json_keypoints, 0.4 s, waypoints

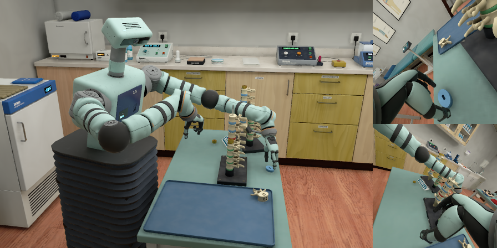R 424 -32 205, -23 13 -96, 50 87 0, 31, tips 13 9 105, 12 69 105, 5 37 62. L 696 172 32, 0 0 -100, -63 78 0, 36, tips 12 -6 104, 13 -73 105, 6 -36 62. Base. Camera 890 -1167 724, -37 86 -36, 92 39 -1
{"right": {"points": [451.5, -47.7, 321.1, 411.4, -54.1, 205.3, 436.9, -9.8, 205.3], "thumb": [12.8, 9.4, 104.6], "index": [12.5, 69.4, 105.4], "middle": [5.1, 36.9, 62.1]}, "left": {"points": [695.9, 172.2, 152.3, 677.9, 193.9, 32.4, 713.3, 150.3, 32.3], "thumb": [12.3, -5.8, 104.5], "index": [12.8, -72.6, 105.0], "middle": [5.7, -36.5, 61.9]}, "base": [0.0, 0.0, 0.000]}

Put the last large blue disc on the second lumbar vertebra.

{"right": {"points": [450.9, -47.0, 321.3, 411.7, -53.8, 205.3, 436.7, -9.9, 205.3], "thumb": [12.9, 8.7, 104.6], "index": [12.5, 69.9, 105.4], "middle": [5.1, 36.5, 61.4]}, "left": {"points": [695.6, 172.0, 132.0, 677.6, 193.6, 12.0, 713.5, 150.1, 12.0], "thumb": [12.4, -5.5, 104.5], "index": [12.9, -71.8, 105.0], "middle": [5.7, -36.5, 61.2]}, "base": [0.0, -0.2, -0.001]}
